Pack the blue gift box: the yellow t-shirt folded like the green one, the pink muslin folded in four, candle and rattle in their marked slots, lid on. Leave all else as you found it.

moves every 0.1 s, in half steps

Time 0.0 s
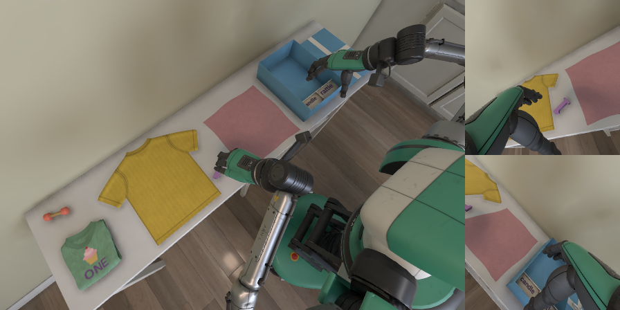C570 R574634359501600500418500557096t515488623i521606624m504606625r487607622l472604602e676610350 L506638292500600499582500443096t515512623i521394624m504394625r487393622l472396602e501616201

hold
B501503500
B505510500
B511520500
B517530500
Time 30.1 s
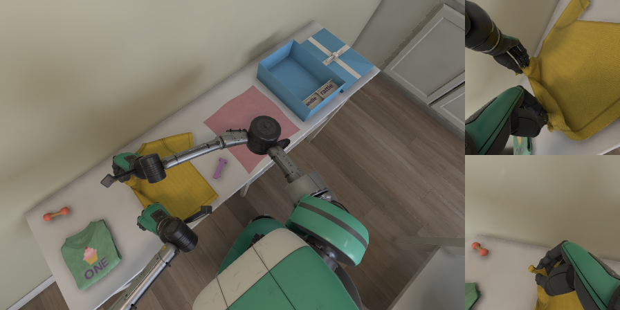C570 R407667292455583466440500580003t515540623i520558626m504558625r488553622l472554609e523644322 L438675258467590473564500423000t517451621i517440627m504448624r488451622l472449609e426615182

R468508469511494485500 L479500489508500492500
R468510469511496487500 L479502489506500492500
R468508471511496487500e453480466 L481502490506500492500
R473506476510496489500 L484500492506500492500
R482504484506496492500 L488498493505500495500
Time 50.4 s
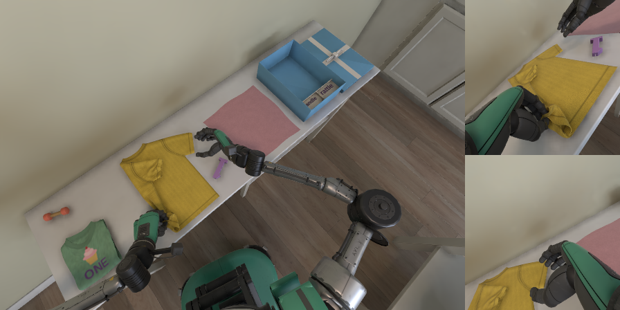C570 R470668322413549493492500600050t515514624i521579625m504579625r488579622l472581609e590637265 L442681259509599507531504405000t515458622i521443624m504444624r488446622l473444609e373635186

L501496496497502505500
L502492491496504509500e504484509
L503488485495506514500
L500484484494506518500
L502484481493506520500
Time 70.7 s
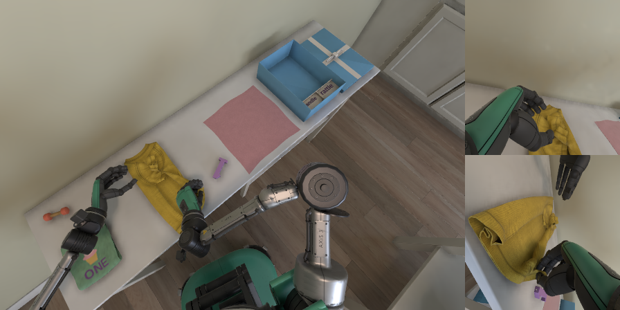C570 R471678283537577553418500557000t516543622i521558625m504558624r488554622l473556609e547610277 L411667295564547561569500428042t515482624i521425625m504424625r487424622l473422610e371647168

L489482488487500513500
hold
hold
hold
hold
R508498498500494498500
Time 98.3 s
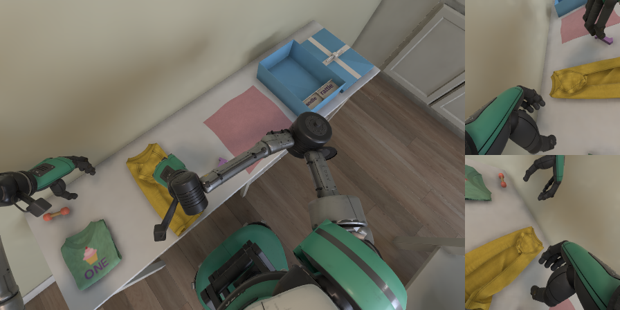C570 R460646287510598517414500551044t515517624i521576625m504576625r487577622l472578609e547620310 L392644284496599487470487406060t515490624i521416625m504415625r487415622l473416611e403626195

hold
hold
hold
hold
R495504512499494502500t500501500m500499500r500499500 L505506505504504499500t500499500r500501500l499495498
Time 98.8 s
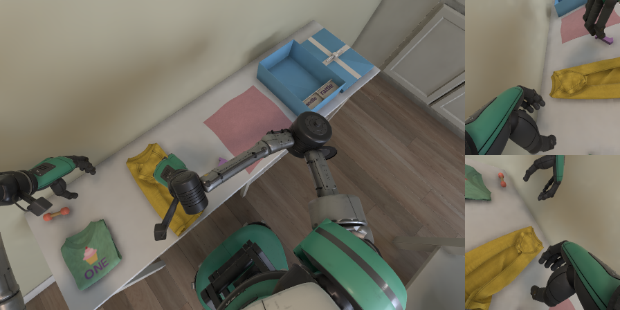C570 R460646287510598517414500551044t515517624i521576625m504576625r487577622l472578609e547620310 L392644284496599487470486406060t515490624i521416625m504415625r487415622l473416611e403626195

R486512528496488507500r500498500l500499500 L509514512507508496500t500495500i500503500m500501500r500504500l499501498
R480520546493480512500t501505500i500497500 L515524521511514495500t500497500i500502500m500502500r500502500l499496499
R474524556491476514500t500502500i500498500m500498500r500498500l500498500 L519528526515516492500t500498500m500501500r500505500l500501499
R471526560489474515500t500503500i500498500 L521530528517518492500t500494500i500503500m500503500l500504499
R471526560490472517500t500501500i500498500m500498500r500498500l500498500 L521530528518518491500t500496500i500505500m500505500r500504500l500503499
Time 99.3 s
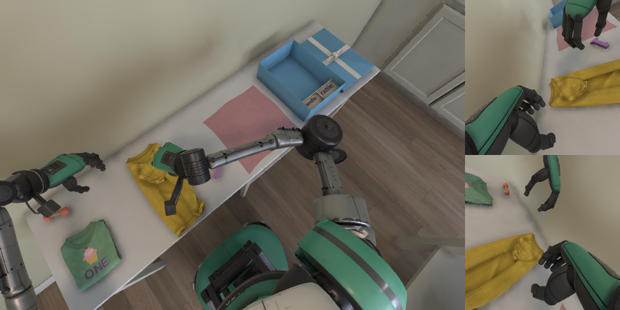C570 R455651298499599511407495536039t515520624i521574625m504574625r487575622l472577609e557624310 L396650290500600497459497409053t515486624i521419625m504417625r487420622l473417610e405630196

R471528560490472517500t500503500 L521532528518520491500t500496500i500505500m500505500r500504500l500503499
R471528560492472516500t500507499i500496499m500498499r500498500l500498500 L521532526517518492500t500496500i500505500m500505500r500505500l500505500
R469528551493470512500t500501500i500499500m500499500 L518530524513514495500t500497500i500504500m500505500
R467526541496468507500 L513528521509510496500i500502500m500501500l500504500
R467526533497468505500m500499500 L513528519t500493499i500504499m500502499
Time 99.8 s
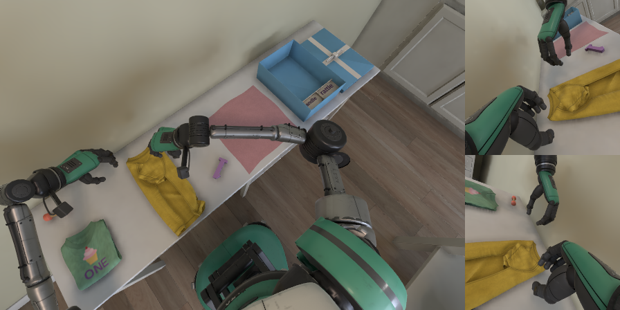C570 R446658311487599502402487512033t515524624i521571625m504572625r487572622l472574609e559628309 L401658297506599509446511416040t515481624i521426625m504425625r487426622l473424609e408636199

R466526529499468504500i500499500m500498500r500499500l500499500e469506499 L511526518504504499500t500501500i500501500m500501500r500502500l500502500
R468528528499468504500t500503500i500498500m500499500 L511528518504504499500t500497500i500502500m500502500
R465526527501466504500t500501500i500499500m500499500l500499500 L511528518503504497500t500500501r500502500l500502500
R467528526500466502500t500504500i500498500 L511528518503504497500t500499500i500501500m499500500
R465526527500466502500t500499500i499500500r500499500l500499500 L512526518t500495499i500503500m500502500r500502500l500502500
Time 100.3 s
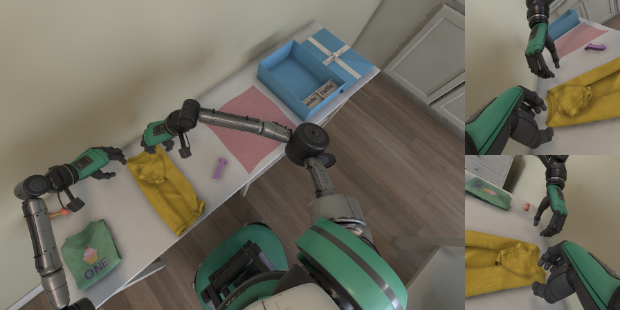C570 R437665318485599497403485483031t515525624i521570625m504571625r487571622l472573609e549631308 L404665302509599512444515419035t515477625i521428625m504426625r487428622l473426609e411638202

R468526528500468502500t500499500i500499500m500499500 L510526516504502499500t500499500i500502500m500504500
R467528526500468502500r500499500l500499500 L512526516504504499500t500496500m500501500
R472534521500472502500m500499500 L510532514t500501500m500501500
R477538516500478502500 L509538512501502498500t500498500i500501500
R486540510502486501500 L506540509t500502500m500502500
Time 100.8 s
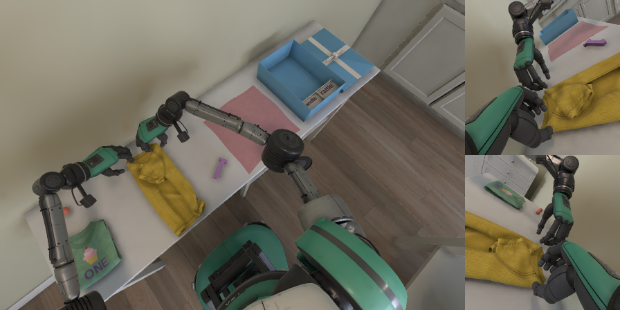C570 R430673324485599492410483460030t515524624i521569625m504570625r487570622l472572609e533633304 L406673306510599514442517420030t515475624i521431625m504429625r487430622l473428609e414640205

R495532503 L505532505
R500520498 L502518501
hold
Li500499500
hold
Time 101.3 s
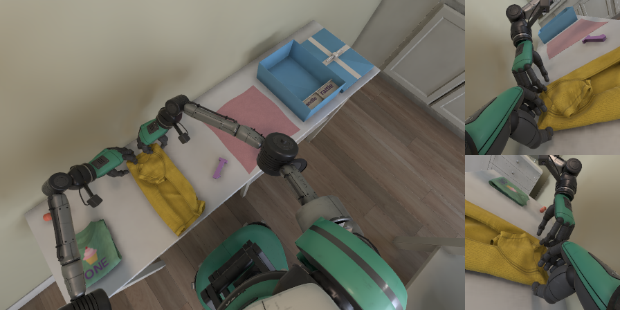C570 R429677324484599493411483457030t515524624i521569625m504570625r487570622l472572609e530634303 L407677307511598514442518420031t515476624i521431625m504430625r487430622l473428609e415642206

hold
R500504502 L500504500
R501508504 L498510500
R499516504 L496518501
R499518504 L496520501500502502500
R499516502 L496516501
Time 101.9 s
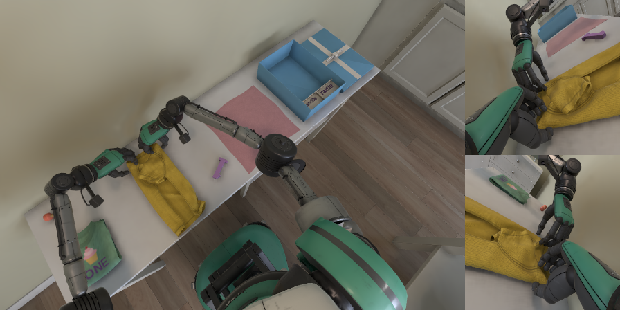C570 R429680325484599493411483457030t515524624i521569625m504570625r487570622l472572609e529635302 L406680307510598514442517421031t515476624i521430625m504430625r487430622l473428609e416642206

R500510502 L498512500
R500506500498500500500
hold
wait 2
L500502500
R500504500t500501500 L500504500
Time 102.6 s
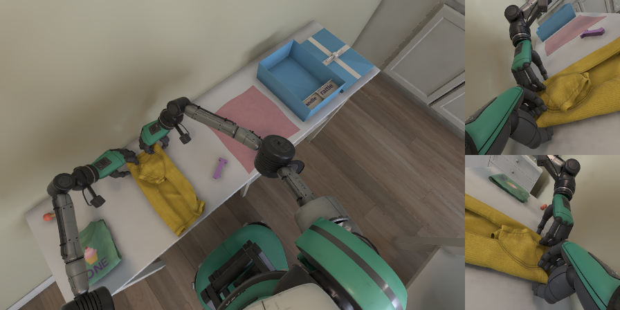C570 R429682325484598492411482457030t515524624i521569625m504570625r487570622l472572609e529636302 L406682307510599514441517421031t515476624i521430625m504430625r487430622l473428609e416642207

R500506500 L500508500
Lt499500500
R498508499 L500510502
hold
hold
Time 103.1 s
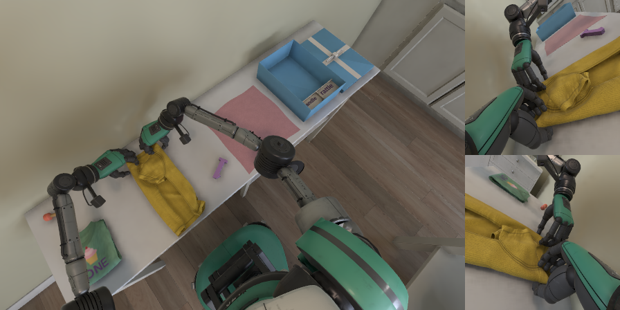C570 R429682325484598492411482457030t514524624i521569625m504570625r487570622l472572609e528636301 L406682307510599514441517421030t515476624i521430625m504430625r487430622l473428609e417642207

Rt501500501 Lt499500501
R498510500t501501500i500499500r500495500l500495500 L500508502500500498500t500501500r500504500l500504500
Rt501506499i500497499m500499500r500494500l500494500 L503508503t500496500i500502500m500501500r500506500l500506500
R496510499t501511498i500494499m500497500r500495500l501494500 L503508503501500498500t500491498i500505499m500503499
R495508497499500502500t501514497i500493499m500496499 L503508503503500497500t501486497i500507499m500504499
R495504497497500505500m500496499r500498500 L501506504505500497500t501491498r500502500l500502500
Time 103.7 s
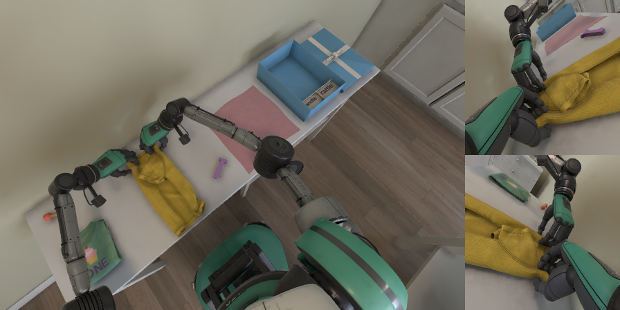C570 R428683325484598492411482457016t516534622i521563624m504567625r487564622l473566609e528636301 L406683307511598514441518421018t515467622i521435624m504433624r487436622l473433609e417643207

R498504499498500507500t501507498i500495499m500496499r500497500l500498500 L503504503505500497500t501493498i500505499m500503500l500502500
R498502499498500507500r500497500l500497500 L503502503505500497500t500495499i500504499m500503500r500502500l500503500
R498502499496500509500t500503499i499496499m500497500r500497500 L503502503507500494500m500503500r500502500
R498504499496500509500t500503500l500498500 L503504503509500494500t500497500i500503500r500503500l500502500
R498506499496500509500m500498500r500498500l500498500 L502506501509500494500t500497500i500503500m500503500r500503500l500502500
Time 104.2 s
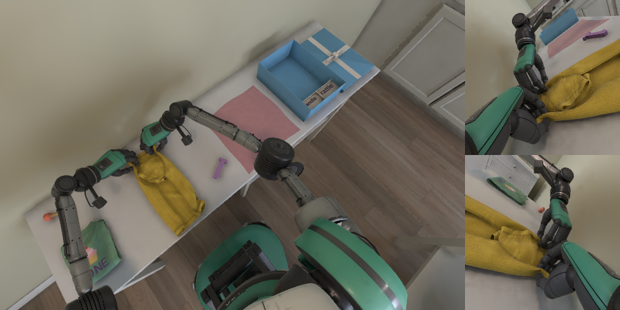C570 R427683324478597489413475458005t516541621i520559624m504562624r487560622l473562609e529638301 L407683309515597520442525422006t516460621i521440624m504437624r487439622l473437609e418644207

R498506499494500510500t500503500i500497500m500498500r500498500 L502508501509500494500l500502500
R496508499493500512500t500503499i500496499r500498500l500498500 L500508502510500491500t500497499i500504499m500503499r500502500l500503500
R496508499493500514500t500503499m500498500r500498500l500498500 L500508502512500491500t500497499r500502500l500503500
R498510499493500514500t500503499i500495499m500497499l500498500 L500508502512500489500m500502500
R498508499495500512500 L500508502510500491500
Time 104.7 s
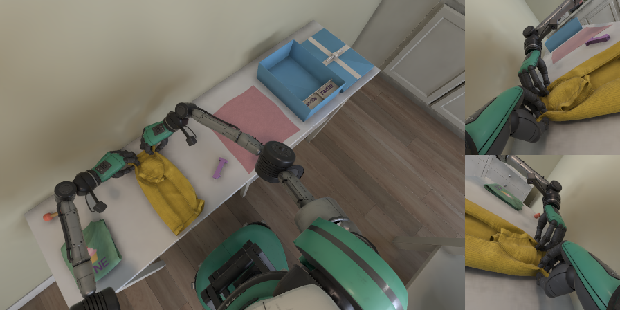C570 R426683324467593484416464460003t516542621i521559624m504560624r487557622l473559609e530641299 L407684309521593529444536425002t516457621i521441624m504440624r488442622l473441609e419647206

Rr500499500 Lr500501500
Rt500503500 L500510502i499504499m500502500
R498510499t500504499l500499500
Ri500494498r500499500 Lt500497500r500501500l500501500
Rm500497500 Li500505499
Lm500502499
Lt500497499i500506498m500503499r500501500l500501500
Rt500504499r500499500l500499500 Li500507498
R500508500500500500500i500493498 L500508502
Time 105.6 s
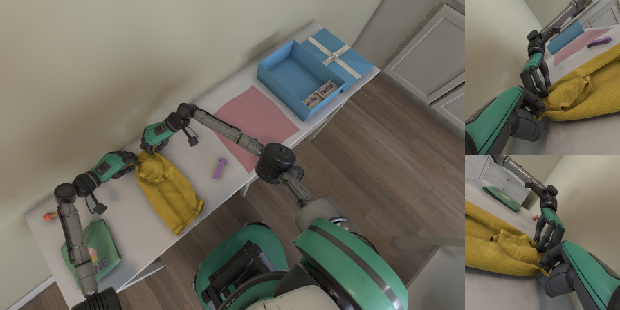C570 R426683324465592483417461460002t516543621i521559625m504559625r488555622l472557609e530642299 L407684309523592532445539426001t517457621i521441625m504441625r488444622l473442609e419648206

R501500498502500501500 L502498500500500502500
R505490495507500502500t500505499 L505486497505500505500t500496499r500501500l500501500
R508474492512500507500 L508472490509498510500
R511460487517500510500m501497499 L511458485514498515500
R514456482519500512500t500506498i499493498r500499500l500499500 L514456482514498517500
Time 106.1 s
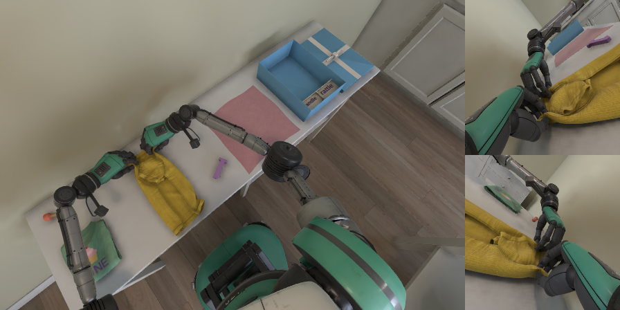C570 R427679323460591490419460457002t516542622i521558625m504559625r488555622l472557609e537644301 L409679308517591537443539428001t516458622i521442625m504442624r488445622l473444609e417651199

R514460480521500511500t500507498m500496499 L514458482516500517500t500494498m500502499
R514462482522500513500 L515462484517500519500
R514464482522500513500i500492498r500499500l500499500 L515462484517500519500i499506498
R516464480520500514500 L516462482517498519500
R517466477520500514500t500508497m501496498r500499500l500499500 L517464477516498517500r500501500
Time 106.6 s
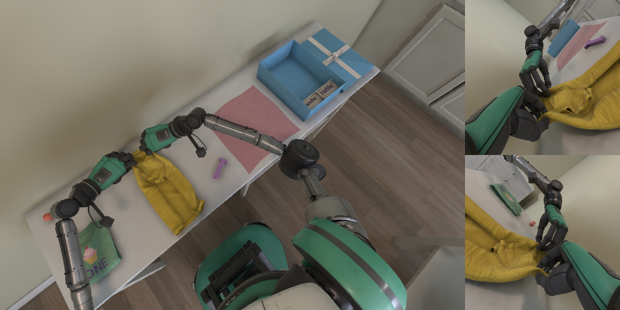C570 R430669319451587507423460450002t516542623i521558626m504558625r488553622l472555609e550645302 L412669304502587550437540433001t516457622i521442625m504442624r488445622l473444609e415655188

R521470474520500514500i499491497r500499500l500499500 L520470472518500516500
R524472472520500516500e552496502 L523474470518502516500
R525474469518500516500 L525476469518500516500
R525476469518500516500 L525474469520500516500
R525478469518500516500 L525476469520500516500
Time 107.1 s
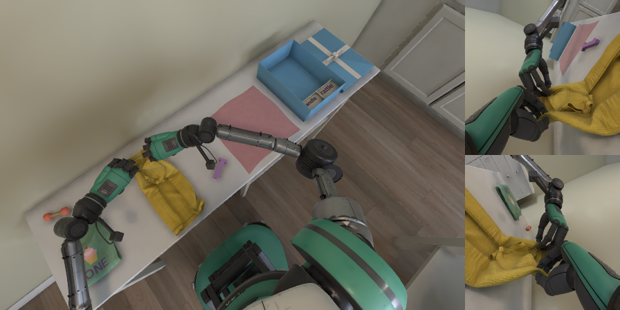C570 R435662313441578520427459444001t516542622i521558626m504558625r488552622l472554609e563644302 L417662298491578561432540439001t516457622i521442625m504442624r488446622l473444609e415659176

R527478467518500516500 L525478467518500516500
R528482464518498514500 L528482464518500514500
R532488461520498514500 L532488461518500514500
R531492459520500516500 L533492459520500516500e508504440
R533492459518500516500 L531492459520500516500
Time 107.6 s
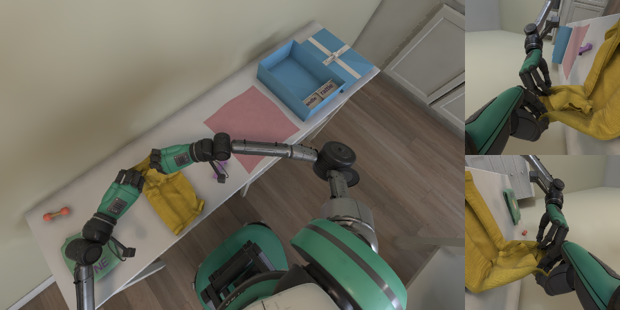C570 R443657303430563533434460437001t516542622i521558626m504558625r488552622l472554609e575644300 L425657289480563575426540446001t516457622i521442625m504442624r488446622l473444609e417661163

R533492459518500516500 L531492459518500516500
R533494459518500516500 L532494461518500516500
R531506459518498514500 L532504461518500516500
R531516459518498514500 L532514461518500514500
R532524461518500514500 L531522459516500515500
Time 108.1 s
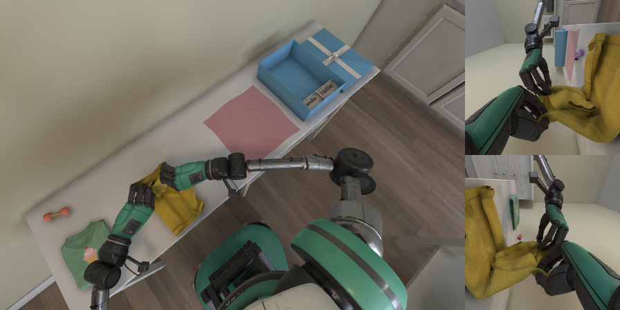C570 R451657294422547542439462430001t516542622i521558626m504558625r488552622l472554609e586644294 L433657279473547584420538453000t516457622i521442625m504442624r488446622l473444609e421661148

R531524459518500514500 L532522461516500515500
R531524459517500512500 L532522461518500514500
R532524461517500512500 L532524461518500514500
R530526462518500514500 L533526465518500514500
R528530464518498514500 L531530468516502515500
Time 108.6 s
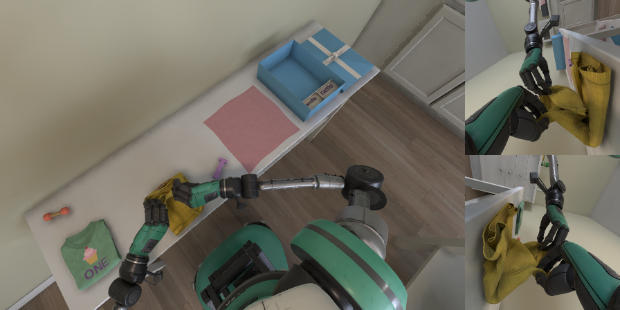C570 R458661285418532548443465426001t516542622i521558626m504558625r488552622l472554609e596650283 L440661271469532589416535458000t516457622i521442625m504442624r488446622l473444609e422654135

R525538467518498514500 L528536471516500515500
R524544472515500513500 L520542471515500513500e463450501
R522544472515500513500 L522542472515500513500e486480501
R522540474515500513500 L522540474515500513500e496494501
R518534479513500509500 L520534479513500511500e504506499
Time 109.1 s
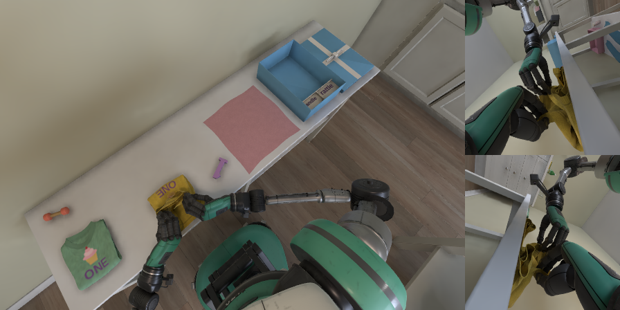C570 R465671277415513551448470420001t516542622i521558626m504558625r488552622l472554609e601653275 L446671263465514593412530463000t516457622i521442625m504442624r488446622l473444609e414644134

R513526485508500506500 L515524486508502508500
R506514492505500503500 L506512492
hold
L500500500500500500500
hold
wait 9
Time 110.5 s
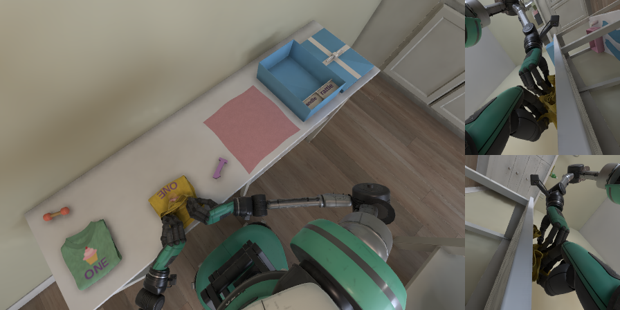C570 R466674275415509552448472419001t516542622i521558626m504558625r488552622l472554609e602654272 L448674261466509594411528465000t516457622i521442625m504442624r488446622l473444609e415645134

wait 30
R501498498
R505500495500498502500 L502500493502500500500
R510502491503498503500 L505502488504500501500
R518504488505500503500 L510502481505498503500
R521502485505500505500 L511502477505498505500
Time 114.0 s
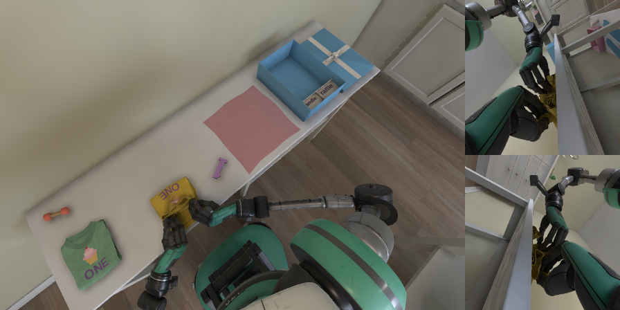C570 R469675273414506551449473418001t516542622i521558626m504558625r488552622l472554609e603653272 L449674258465506593411528465000t516457622i521442625m504442624r488446622l473444609e415644133

R519500485 L511502479505500505500
R512500491503500503500 L509502486505500503500
R505500495 L502502493
hold
R502500500
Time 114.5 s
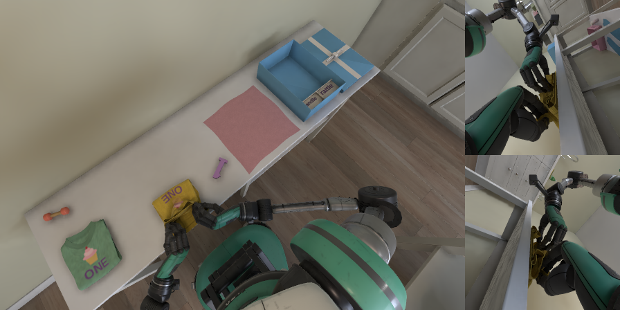C570 R471675271414503551450473418001t516542622i521558626m504558625r488552622l472554609e605652270 L451675255465503594410527465000t516457622i521442625m504442624r488446622l473444609e416644131

hold
R500500500
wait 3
R502500500 L501498498
R504500499 L501498496t500496499
R508500498t500505499i500494498m500497499r500501500l500501500 L501500494t500497500i500505499m501502500
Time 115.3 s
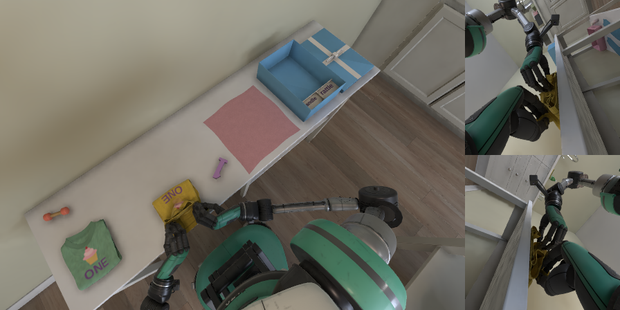C570 R471675271414503551450473418001t516542622i521558626m504558625r488552622l472554609e605652270 L451675255465503594410527465001t516458622i521442625m504442624r488446622l473444609e416643131

R510500498t500497501i500499499m499500500r500506500l500506500 L500500492t500498500
R510500498t499491502i500503500m500504500r500507499l501507500 L502500491t500501500i500502499m501500500r500498500l500499500
R508500498i500502500m500502500r500506500l500506500 L502500491t499505501i500499500m500498500r500495500l500495500
R508500498t500490501i500507500m500506500r500508500l500508500 L502500491500502500500t499512502i500493501m499493501r500489500l500493500
R510498498t500497500i500502500m500501500r500503500l500503500 L502500489t499508502i500496501m499496501r500493500l500494500
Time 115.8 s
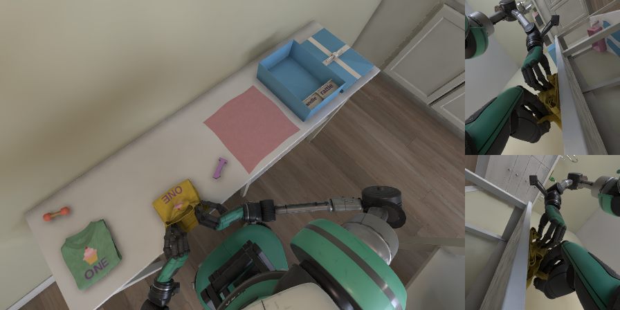C570 R474675271414503551450473418017t515531625i521563625m504563625r488562622l472565609e607650270 L451675253466503594410527466013t515466624i521439625m504438625r488439622l473438609e415642130

R516498496t500494500i500506500m500506500r500507500l500507500 L501498485t500510501i500492500m500493500r500491500l500491500
R521498495t500498500i500502500m500502500r500502500l500502500 L501498479498500500500t500502500i500499500m500499500r500498500l500497500
R525496494500500498500t500493500i500507500m500507500r500507500l500507500 L502496475t500506500i500494500m500494500r500494500l500493500
R527496493498500499500t500498500i500502500m500502500r500502500l500502500 L502494473498500499500t500502500i500499500m500499500r500499500l500499500
R527496493498500499500t500494500i500506500m500506500r500506500l500506500 L502494473t500507500i500494500m500494500r500494500l500494500
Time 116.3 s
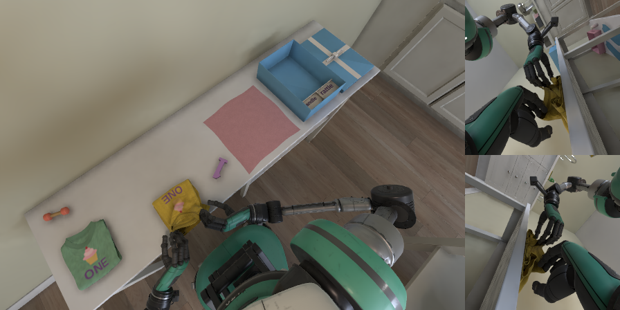C570 R479675269414505551450473418028t515525624i521568626m504568625r487569622l472571609e611645270 L451674247466505594410527466026t515473625i521433626m504433625r487432622l473430609e414636127

R528494495498500499500t500498500i500501500m500501500r500502500l500502500 L500494473497500497500t500501500i500499500m500499500r500499500l500499500
R529490499497500497500t500495500i500504500m500504500r500504500l500505500 L497492472495500497500t500505500i500494500m500494500r500495500l500494500
R527490502495500495500t500498500i500501500m500502500r500502500l500502500 L495490472495500495500t500501500i500498500m500498500r500499500l500498500
R527490502495500495500t500497500i500503500m500503500r500503500l500503500 L493490473495500495500t500504500i500496500m500496500r500496500l500496500
R527490502495500497500 L494492475t500502500i500499500m500499500r500499500l500499500
